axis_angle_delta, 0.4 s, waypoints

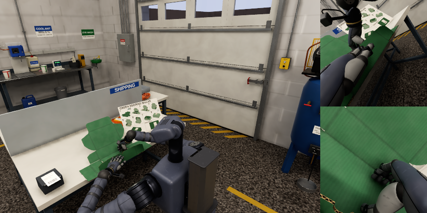R 656 -74 817, 1 1 -100, 100 2 1, 59, tips 16 10 124, 21 84 125, 4 85 125, -13 85 121, -28 87 109. L 510 67 802, 28 -38 -88, -52 71 -47, 30, tips 56 -104 74, 26 -144 97, 5 -153 102, -17 -146 97, -41 -125 82. Base. Camera -471 621 1739, 65 -65 -38, -71 -70 -2

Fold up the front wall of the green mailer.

right position: -0.2 -0.1 -1.1; rotation: -0.41 0.79 0.46 0.7; gripper: 6.3; thumb: -0.5 -0.4 0.0; index: 0.0 0.0 0.0; middle: 0.1 -0.1 0.1; ring: 0.0 0.1 0.0
left position: -5.3 2.3 -0.4; rotation: 0.11 0.95 0.29 0.7; gripper: 3.0; thumb: 0.0 0.0 0.0; index: 0.0 0.1 0.0; middle: 0.0 0.1 0.0; ring: 0.0 0.0 -0.1; little: -0.1 0.1 0.1
base: 0.0 0.0 0.0
